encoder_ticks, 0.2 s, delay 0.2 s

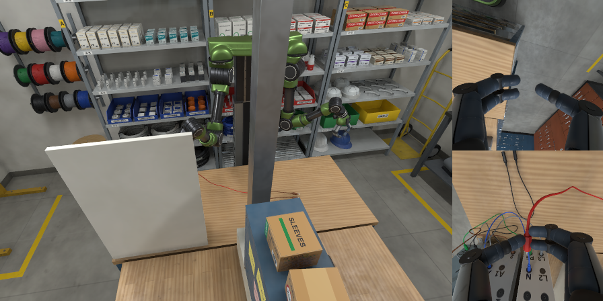R joints 23 32 108 -38 -106 -139, 551 -500 263, 9 -9 -99, -9 99 -9, 5, tips 0 -12 128, 12 10 130, -12 10 131. L joints 50 -4 137 -22 -96 -135, 304 520 153, 22 4 -97, -17 98 0, 22, tips 0 20 130, 12 -19 131, -12 -19 130. Torso joints 679. Base. Camera 1509 -368 1113, -78 8 -63, 13 99 -3
2311,2409,3276,1613,842,463,5,0,-12,128,12,10,130,-12,10,131,2619,2003,3606,1792,954,508,22,0,20,130,12,-19,131,-12,-19,130,679,0,0,2048

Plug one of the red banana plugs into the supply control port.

2292,2470,3168,1609,871,504,0,0,-5,124,12,5,127,-12,3,126,2618,2003,3606,1792,954,509,22,0,20,130,12,-20,130,-12,-20,130,679,0,0,2048
